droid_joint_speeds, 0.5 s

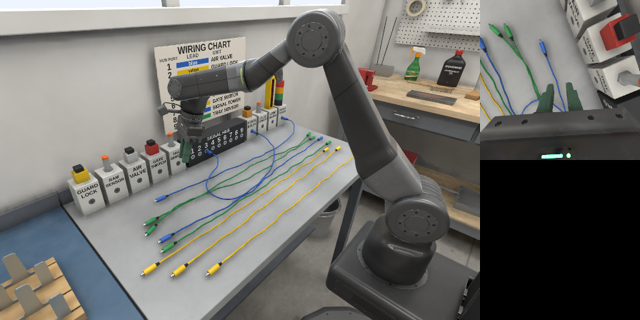R joints -20 45 60 12 66 -55, 668 195 114, 8 24 -97, 94 -33 0, 21. Torso joints 420. Base. Camera 16 627 556, 59 -63 -51, -72 -69 1

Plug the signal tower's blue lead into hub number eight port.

[-0.24, 0.28, -0.16, 0.05, -0.08, -0.24, 0.81, 0.000, 0.000, 0.000, 0.000]
